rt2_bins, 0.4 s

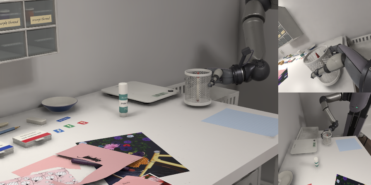R 565 -46 72, 75 63 -21, 64 -77 0, 76, tips 13 -6 104, 17 82 106, 3 82 105, -11 80 102. Camera 823 1318 418, -5 -96 -26, -100 6 -1

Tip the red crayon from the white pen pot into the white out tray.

0 128 128 148 128 128 128 64 128 128 128 128 128 128 128 128 128 128 128 128
